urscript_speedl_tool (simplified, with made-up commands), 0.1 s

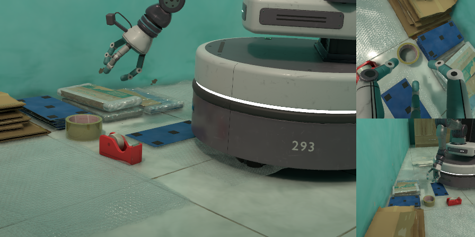R -147 305 1461, -61 79 3, 25 15 96, 58, tips 0 -42 123, 28 16 123, -28 16 123. Camera 478, 1 28 96, 100 -5 0

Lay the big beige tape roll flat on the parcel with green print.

speedl(in_tool([0.016, 0.038, 0.195, -0.05, 0.46, -0.50]), a=5)
rq_move(162)
set_thumb([0.000, 0.057, 0.000])
set_index([0.011, 0.003, 0.001])
set_middle([-0.011, 0.003, 0.000])
